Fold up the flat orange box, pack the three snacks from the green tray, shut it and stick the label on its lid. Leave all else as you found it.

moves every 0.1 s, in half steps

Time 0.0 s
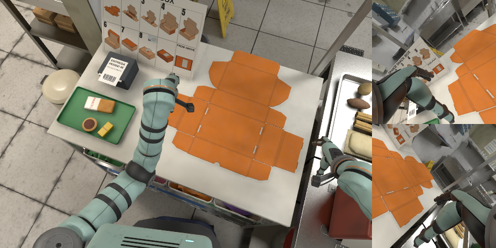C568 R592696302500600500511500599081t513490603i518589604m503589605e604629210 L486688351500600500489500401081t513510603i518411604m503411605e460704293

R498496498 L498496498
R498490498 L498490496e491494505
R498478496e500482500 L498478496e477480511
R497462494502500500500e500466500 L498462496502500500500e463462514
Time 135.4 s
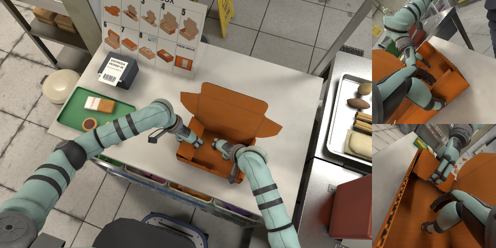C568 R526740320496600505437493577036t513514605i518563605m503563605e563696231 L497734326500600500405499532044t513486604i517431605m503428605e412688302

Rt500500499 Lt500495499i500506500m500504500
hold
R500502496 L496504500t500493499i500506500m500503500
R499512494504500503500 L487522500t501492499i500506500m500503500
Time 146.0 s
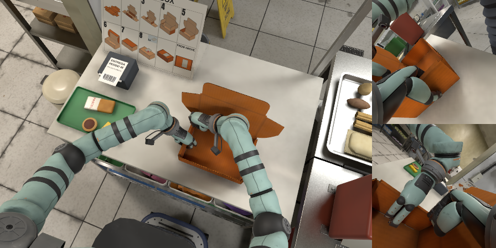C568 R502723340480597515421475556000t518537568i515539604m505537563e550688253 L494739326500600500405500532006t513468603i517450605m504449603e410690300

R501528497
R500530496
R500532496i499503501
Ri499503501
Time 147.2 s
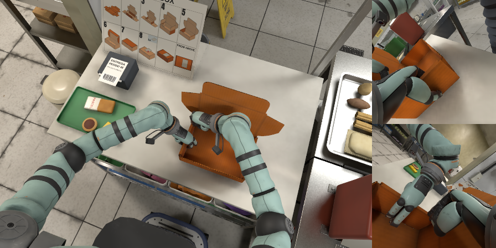C568 R503720339481597514421476557000t518537568i515542605m505537563e553687252 L494739327501600500405501532006t514467603i517450605m504449603e410691300

R561456448506508508500 Lm499503499
R578460437507510510500i500498499
R583462434507510510500
R586468435506508511500
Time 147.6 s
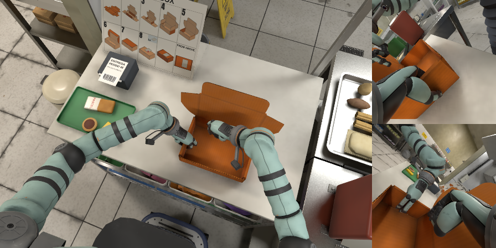C568 R519711327477595521427468561000t518537568i515540604m505537563e567689237 L494739326500600500405500532005t514467603i517450605m503449603e410691300

R587478437506504511500
R587486437506502508500
R588490436505502506500e530500423
R587492434504500507500
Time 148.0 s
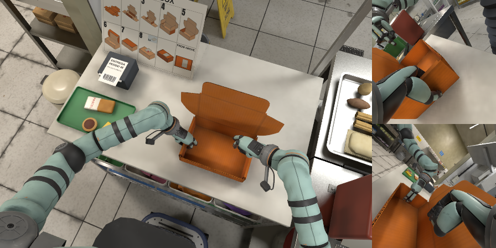C568 R538708314472592527431461561000t518537568i515540604m505537563e577689219 L494739327500600500405500532005t514467603i517450605m503449603e410690300

R587492434504498507500
R569494451505500504500
R533496476
hold
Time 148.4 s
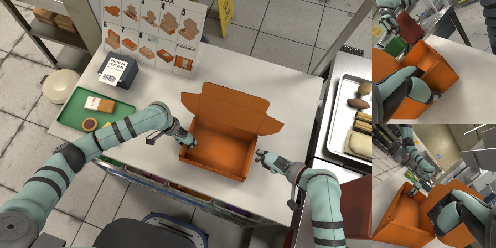C568 R552707304468590529432457560000t518537568i515540604m505537563e580687207 L494739326500600500405500532005t514467603i517450605m503449603e410690300

hold
hold
hold
Ri500499500
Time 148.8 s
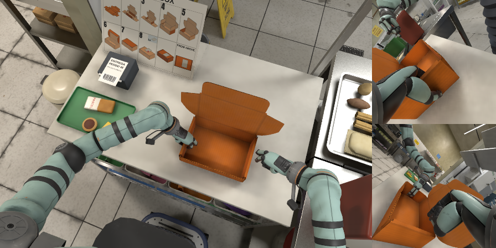C568 R552707304468590529432457560000t518537568i515540604m505537563e580687207 L494739327500600500405500532005t514467603i517450605m503449603e410690300

Rt500500506i499506502m500500503
Rt498493524i499522504m499504519
Rt496473535i501538502m498523536 Lt500491497m501504499
Rt496458528i502537499m499544537
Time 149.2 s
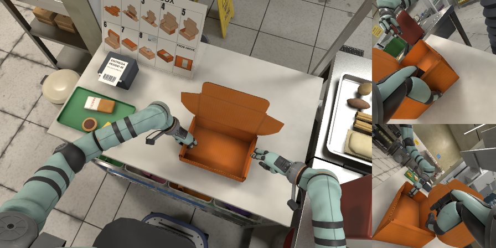C568 R552707304468590529432457560022t515523598i514568608m504547591e580687207 L494739326500600500405500532005t513467603i517450605m504449604e410690300

Rt497460512i502527496m501544522
Rt499476501i502515496m500527508
Rt500489499i503507498m500516500
Rt500495499
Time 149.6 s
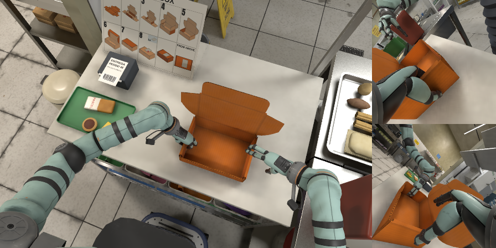C568 R552707304468590529432457560081t513491604i517586605m504586606e580687207 L494739326500600500405500532005t513467603i517450605m504449604e410690300

hold
hold
R488470506501514502500t500503501i500499500m500499500 L497500499
R479444516501530502500t500511501i500494500m500493500 Lt502482492i500514494m500507497
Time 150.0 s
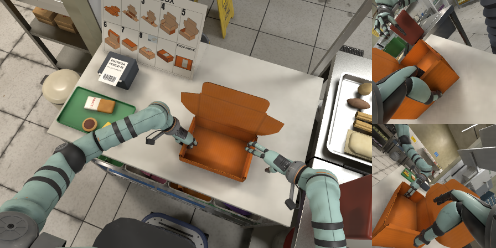C568 R551705305469590530435457563081t513490603i518587605m504589605e581687207 L494739326500600500405500532005t513467603i517450605m504449604e410690300

R473436518503536501500t500517501i500489500m500488500 L497500499t504471484i499521489m500510495
R473436517503536501500m500488500e508488503 Lt505469481i499523488m500511494
R471434517503536501500t500512500i500490499m500488500e505492513 Lt505469481
R472434519503536501500t500506500i500489500m500488500e501494524
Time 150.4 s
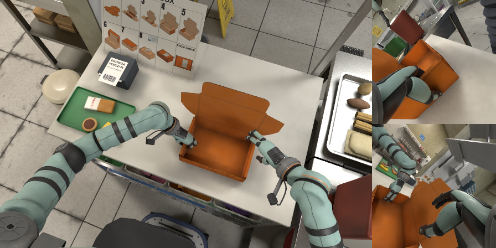C568 R545689310480590540458456579052t513508604i518572605m504574605e583684207 L494739326500600500405500532003t513466603i518451605m504450603e410690300

R472434519503536501500t500506500i500494500m500495500e497500533 Lm500511495
R473434518503536501500i500495500m500495500e489504544
R473436518504536503500t500504500m500499500
R474438523503536501500t501516497i499489499m500494499
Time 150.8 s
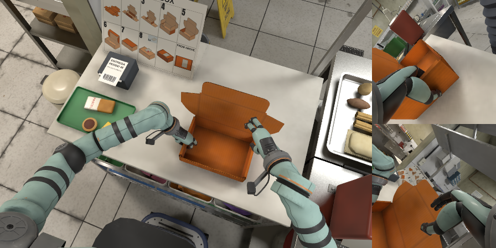C568 R540676314490589545481454587040t513514604i518566605m504568605e581684217 L494739326501600500405500532003t513466603i517451605m502450603e410690300

R475446534498536501500t500502500i500498500m500499500
R478456548494534501500t499497500i500502500m500499500
R480470562489534501500t499492501
R482478573487534500500
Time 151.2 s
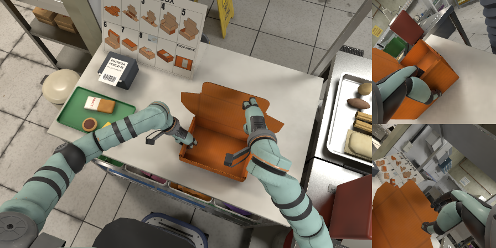C568 R536668326501591541505459591039t513514604i518565605m504566605e575680237 L494739326501600500405501532003t513466603i517451605m502450603e410690300

R482480577485532501500
R482482577485532501500
R483484575485532501500
R483492567485528501500
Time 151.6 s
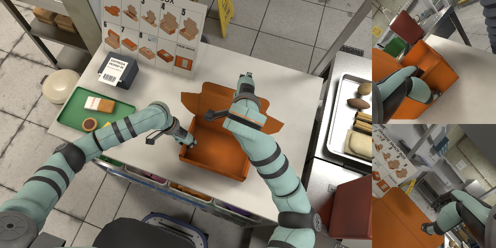C568 R533665343508595529528470591040t513513604i518566605m504566605e563671257 L494739327501600500405501532003t513466603i517451605m502450603e410690300

R489516540484516504500
R496538509484506504500
R500548496485502506500
R501546493485500506500
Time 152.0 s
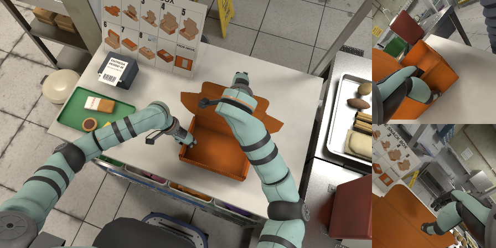C568 R532673345506598517533482593040t512513604i518566605m504566605e557670262 L494739327501600500405501532003t513466603i517451605m502450603e410690300

R500528496
R499508498496500502500
hold
hold
Rt500503500i500498500m500498500
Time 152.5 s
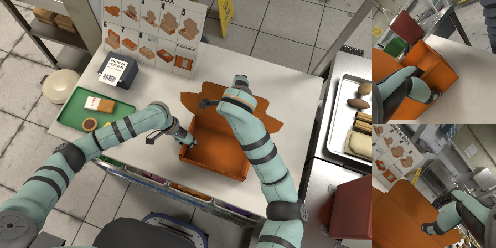C568 R532676345505599514533485593040t512513604i518565605m504566605e556671262 L494739327501600500405501532003t513466603i517451605m502450603e410690300

Rt500505500i500495500m500495500
Rt500505500
Rt500505500i500496500m499496500
Rt500504500i500496500m499496500
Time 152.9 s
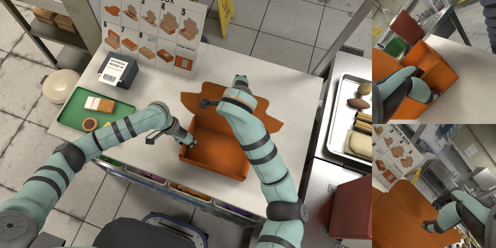C568 R532676345505599514533485593029t513519604i518560605m503561605e556671262 L494739327501600500405501532003t513466603i517451605m502450603e410690300

Rt500504500i500496500m500496500
Rt500504500i500496500m500496500
Rt500504500i500496500m500496500
Rt500504500i500496500m500496500
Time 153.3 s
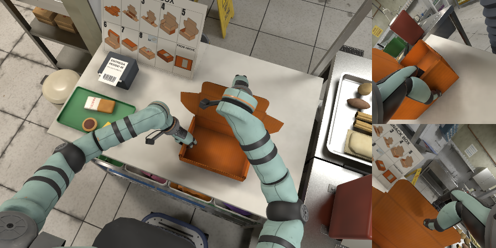C568 R532676345505599514533485593020t513523604i518555605m503556605e556671262 L494739327501600500405501532003t513466603i517451605m502450603e410690300

Rt500504500i500496500m500496500
Rt500504500i500496500m500495500
Rt500504500i500496500m500495500 Lt504469482i499523488m502512494
Rt500504500i500496500m500495500
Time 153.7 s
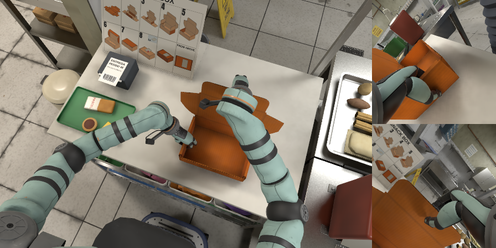C568 R532676345505599514533485593010t513528604i518550605m503550605e556671262 L494739327501600500405501532003t513466603i517451605m503450603e410690300

Rt500504500i500496500m500495500
Rt500504500i500496500m500495500
Rt500504500i500495500m500495500
Rt500505500i500495500m500495500
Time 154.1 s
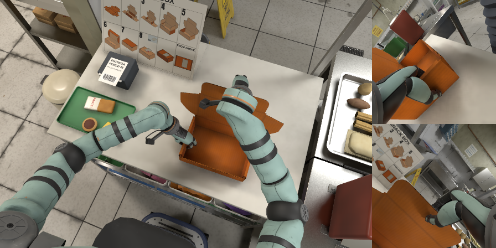C568 R532676345505599514533485593001t513531605i518546605m503545606e556671262 L494739327501600500405501532003t513466603i517451605m504450603e410690300

Rt500501500m500499500
Rt501515494i499492496m501495497
Rt503528485i498484491m501491494
Rt505536477i498478486m501487492
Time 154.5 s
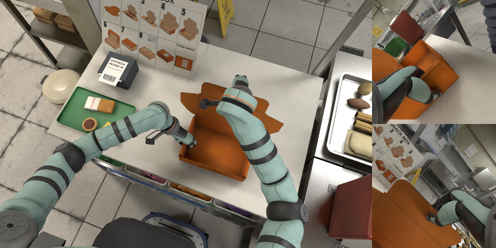C568 R532676345505599513533486593000t513534604i519544605m504544605e556671262 L494739327501600500405501532003t513467603i517451605m504450603e410690300

hold
Ri497477486m501486491
Rt505533479
hold
hold
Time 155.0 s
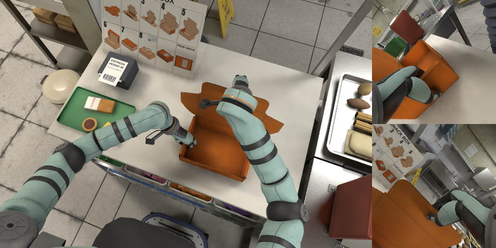C568 R532676345505599514533486593000t513535604i518544605m503544605e556671262 L494739327501600500405501532003t513467603i517451605m504450603e410690300

R496500488
R493502479502500499500
R492504475510500497500
R489508474517500493500
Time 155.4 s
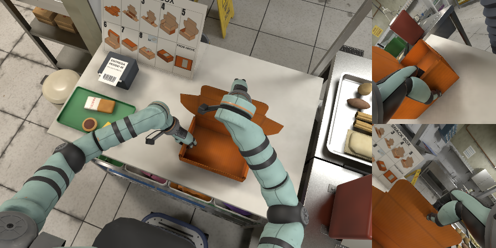C568 R531676343506599516533483593000t513535604i517544605m503544605e557674259 L494739327501600500405501532003t513466603i518451605m504450603e410690300

R491512473524500490500
R491516473530500489500 Lt505469481m500511494
R492520477532500488500
R493522481532500488500t506533479m502486493
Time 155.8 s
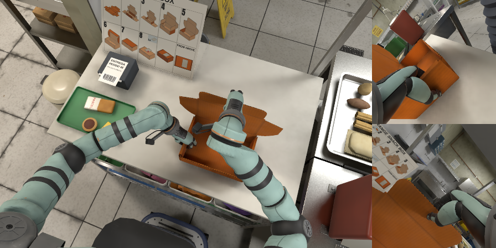C568 R529676337514591538531459586000t513536603i518545605m503545605e561681252 L494739327501600500405501532003t513466603i517451605m505450603e410690300

R493526483532500488500
R494528485532500488500
R494530485532500488500
R495532487532500488500e518518461
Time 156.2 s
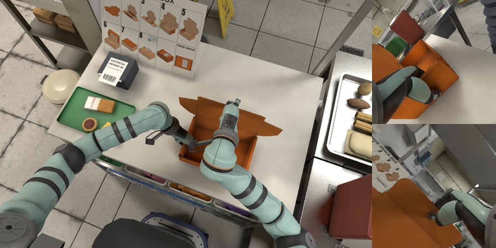C568 R528678334522576560526436572000t513538602i518547606m502547606e564686244 L494739327501600500405501532003t513466603i517451605m505450603e410690300

R497536490532498488500e517516464
R498538492532498488500e510518468
R499538494530500489500e503518471
R499530494533500490500e500516478
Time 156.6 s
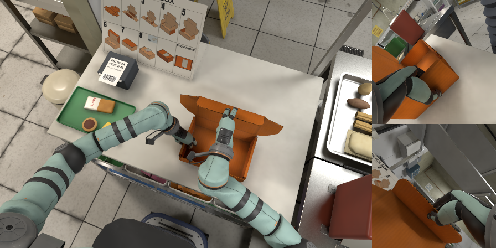C568 R527682332528556578519417553000t513538603i518547606m502547606e567689237 L494739327501600500405501532003t513466603i517451605m505450603e410690300

R497526490533500490500e496516479
R496528488532500488500e493518483
R497534490532500488500e488518486 Lt506469481
R499542494530500489500e482520491
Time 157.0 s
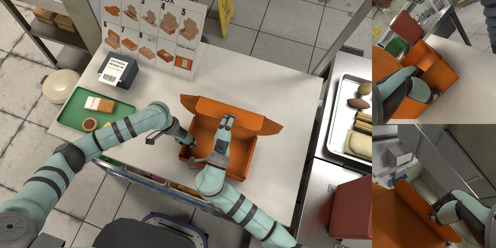C568 R527686330533531589511405530000t513537603i518546605m502547606e565693234 L494739327501600500405501532003t513466603i518451605m505450603e410691300

R500548500525500492500
R502548504517498493500t505533478i498475486
R501536502508498498500
L499500498
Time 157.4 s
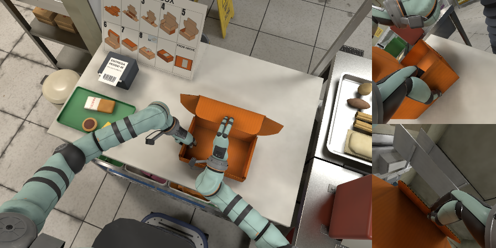C568 R527692330534513593504401513000t513537603i518548606m502550607e561696233 L494739327501600500405501532003t513466603i518451605m505450603e410690300

R501516502
hold
R501510502490500503500t503525486i498478490m502484493
R501496497480500508500t501509496i499492497m501494498
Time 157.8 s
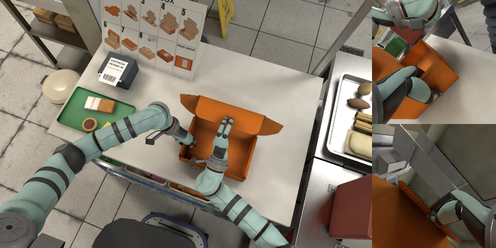C568 R527693331534513593504401512000t513537603i518548606m502550607e561696233 L494739327501600500405501532003t513466603i518451605m505450603e410691300

R500478496471500513500t500499500i500501500m500501500
R500464496466498513500t500499500i500501500
R499454494468498512500t500499500i500502500m500503500e521480505
R496450493470500511500t500498500i500502500m500503500
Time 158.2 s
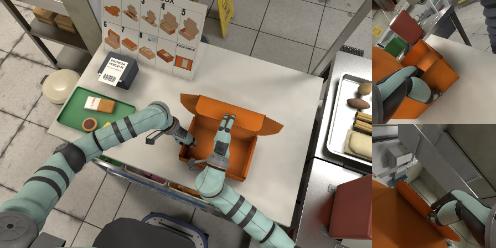C568 R527688330532534589511406532003t513535603i518551607m501552607e565693233 L494739327501600500405501532003t514466603i518451605m505450603e410691300

R494448489472500510500t500494500i500504499m500505499
R490444476475500508500t500487501i500509499m501508499
R488446468479500507500t500483501i500512499m502510499e496496509
R491466478487500505500i500508500m502507499
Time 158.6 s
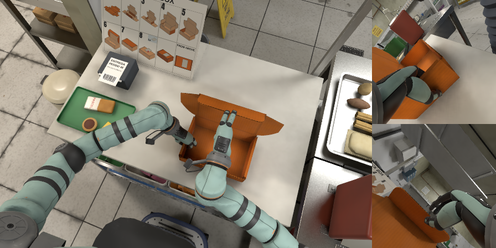C568 R525676325528555579518416552023t513524604i518560606m502560606e566692234 L494739327501600500405501532003t514466603i518451605m505450603e410691300

Rt500492500i500504500
R499498498
Rt500498500
R504498495497498499500t500498500i500501500m500501500 Lt504476487i499518492m499509496
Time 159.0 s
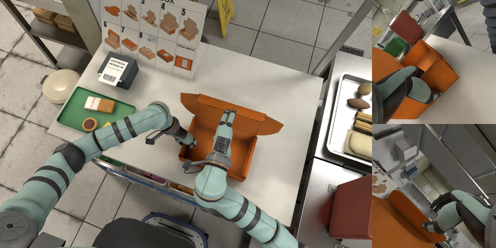C568 R524675324528557578519418553034t513517604i518563606m503564606e565692235 L494739327501600500405501532003t514467603i518451605m505450603e410690300

R532500479491488500500t500497500i500502500m500502500 Lt501491497i500506498m500503499
R563502460486476503500t500497500e595442430 L499496498t500501500i500499500m501500500
R576502451484470504500e609412411 L501488497t500501500i500499500m501499500
R578500450483470502500e600394403 L501476497t500502500i500499500m500498500
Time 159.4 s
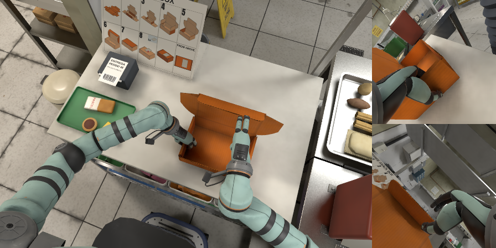C568 R535676318516564575511423563039t513514604i518565606m503565606e582681222 L494738326500600500405500532007t514469604i518449605m505449604e410690300

R576500451481470503500e582380398 L499456498t500501500i500498500m500498500
R573500453481470503500e561372401 L497438499t500507500i500495500m500494500
R566500459482474505500 L497430499t500516501i500488500m500488501
R562502468482480509500 L493430499t499514501i500490500m499489501
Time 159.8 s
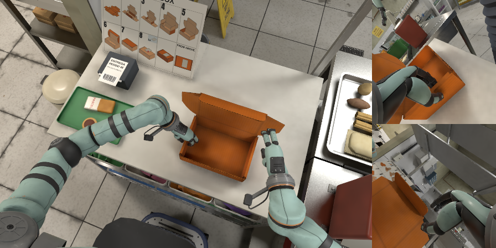C568 R551677308498574568498432574040t513513604i518565606m503565606e596655201 L494727326500600500405500532020t514476604i518443605m505442604e408686304

R549504486482492518500 L486436503499496498500m499494501
R535504502482504525500 L473446509499488498500m499499501
R526506511481508528500 L453458518498478496500t500501500
R524506512481510528500 L432470526497468495500
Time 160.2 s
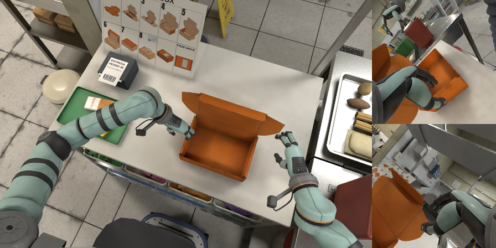C568 R559679306486580558506442581040t513513604i518565606m503565606e597645197 L490716328501600500403501526035t513485605i518437605m504436605e400681306

R524506512483510527500 L424474526499464494500
R525506509483510527500 L421476526499466494500
R527506508481510528500 L415492522498478496500e432500473
R528508510481510528500 L408510519
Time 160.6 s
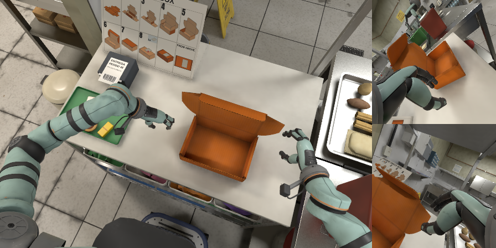C568 R565681309470583547525460588040t513513604i518565606m503565606e597639200 L471711334506600500400506500036t513485605i518437605m504437606e383681302

R528508510483512527500 L405518518
R528508510483512527500 L404518519
R526506511483510527500 L404518519
R526506511483510527500 L403518517
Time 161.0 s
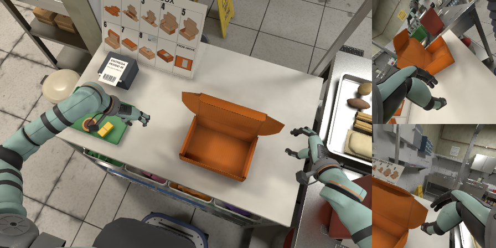C568 R571684312455581539539479590040t513513604i518565606m503565606e597634204 L450715339506600500400506499036t513485605i518437605m504437606e369679294

R528508510481510528500 L403518517
R530508509481510528500e496490527 L405518516
R530508509483510527500e499504523 L405518516e467496472
R525506509484510526500 L405518518
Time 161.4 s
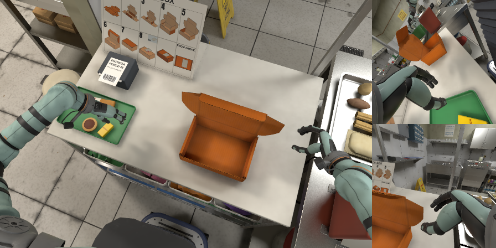C568 R577686314442575531547500588040t513513604i518565606m503565606e597632209 L429720343506600500400506499035t513485605i518437605m504437606e360677287

R513504504489506517500 L405518518
L405516518
L403518517
L410516513
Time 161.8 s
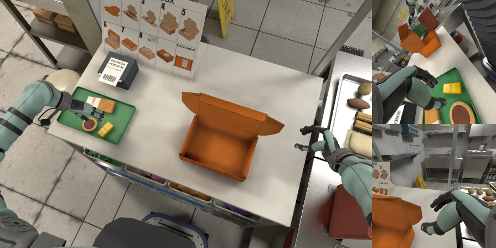C568 R579687315437572529549508587040t513513604i518565606m503565606e597633211 L408724347506600500400506499035t513485605i518437605m504437606e355675283

L445508506
R501498497 L483500502
hold
hold
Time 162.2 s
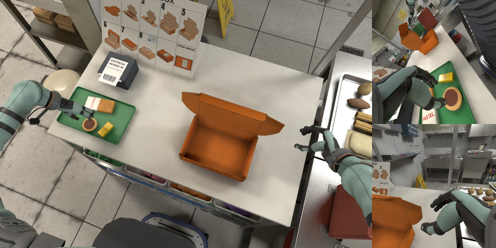C568 R579687315437572529549508587040t513513604i518565606m503565606e597633211 L401726348506600500400506499035t513485605i518437605m504437606e354674282

hold
hold
L498496496
hold
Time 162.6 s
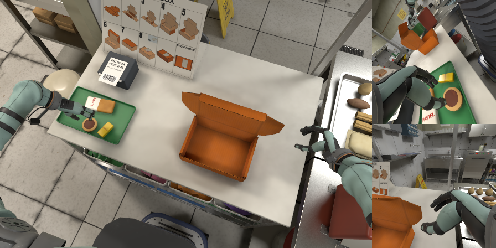C568 R579687315437572529549508587040t513513604i518565606m503565606e597633211 L401726348506600500400506499035t513485605i518437605m504437606e354674282

L500496496
hold
hold
L498516496t500502500i500497500m500498500
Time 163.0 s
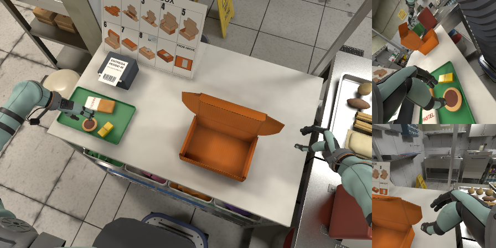C568 R579687315437572529549508587040t513513604i518565606m503565606e597633211 L401725348506600500400506499035t513485605i518437605m504437606e353674282

L496534493t500508500i500492500m500492500
L496536493500502500500t500513500i500487500m500487500
L497534495t500517500i500484500m500483500
L498530496t500513500i500488500
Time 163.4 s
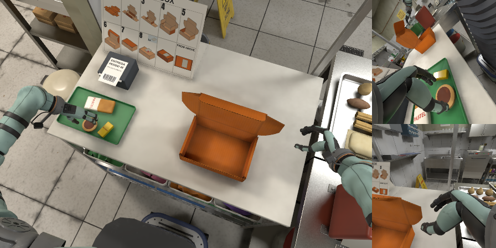C568 R579687315437572529549508587040t513513604i518565606m503565606e597633211 L400732347506600500400506500055t513494605i518427606m504427606e356678281

L499526498
L499526498
L499524498
L501512497
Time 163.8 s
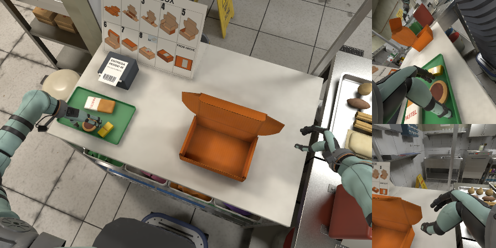C568 R579687315437572529549508587040t513513604i518565606m503565606e597633211 L400740347506600500400506500075t513504605i518417606m504417606e358681281

hold
hold
hold
Lt500496500i500504500m500504500
hold
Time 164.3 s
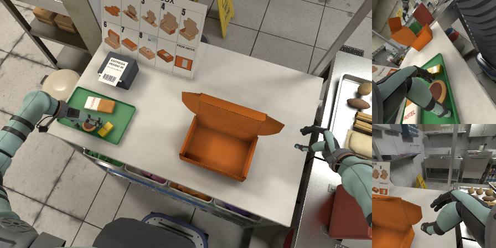C568 R579687315437572529549508587040t513513604i518565606m503565606e597633211 L400740347506600500400506500071t513503605i518420606m504419606e358682281

Lt500496500i500504500m500504500
L499498498t500496500i500504500m500504500
Lt500496500i500504500m500505500
Lt500496500i500504500
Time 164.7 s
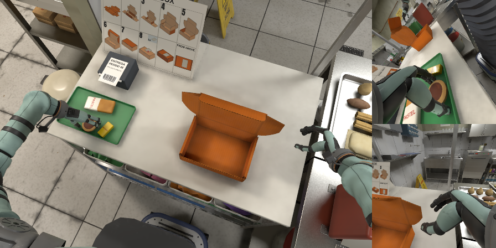C568 R579687315437572529549508587040t513513604i518565606m503565606e597633211 L400740347506600500400506500062t513499605i518425606m504424606e358682281

Lt500496500i500504500m500505500
Lt500496500i500504500m500505500
Lt500496500i500504500m500505500
Lt500496500i500504500m500505500
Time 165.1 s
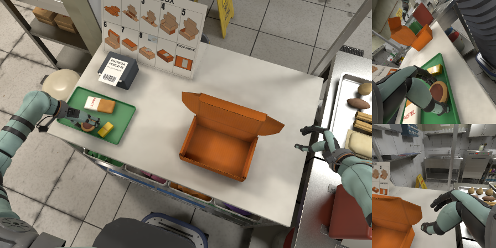C568 R579687315437572529549508587040t513513604i518565606m503565606e597633211 L400740347505600500400505500055t513496605i518429606m504429606e358682281

Lt500501500i500504500m500500499
Li500504500
Lt500497500i500501500m500501500
Lt500491500i500503500m500504500
Lt501485499i500506499m500505499
Lt501484499i500508499m500505499
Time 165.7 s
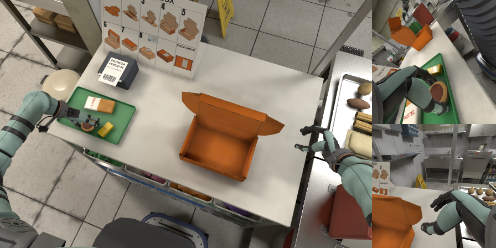C568 R579687315437572529549508587040t513513604i518565606m503565606e597633211 L400740347506600500400506500051t513495604i518432605m504430605e358682281

Lt501484499i500509499m500507499
hold
hold
L499474498t500485499
L502448499
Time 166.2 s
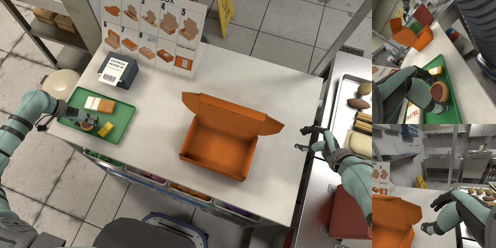C568 R579687315437572529549508587040t513513604i518565606m503565606e597633211 L400738347505600500400505500050t513494604i518433605m504431605e357681281

L512438496
L525434492
L546428489
L565428486500498500500
